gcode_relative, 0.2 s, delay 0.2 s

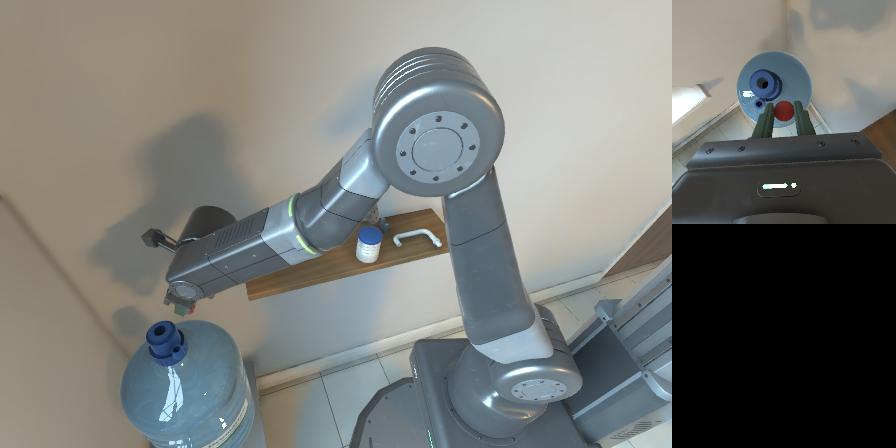R 644 -161 893, 40 -10 -91, -24 -97 0, 28. Base. Camera 402 235 1465, -8 -74 -67, -100 5 6

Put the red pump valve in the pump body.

G91 G1 X16.5 Y7.9 Z-8.7 A0.2 B-0.1 C0.6 S0.0
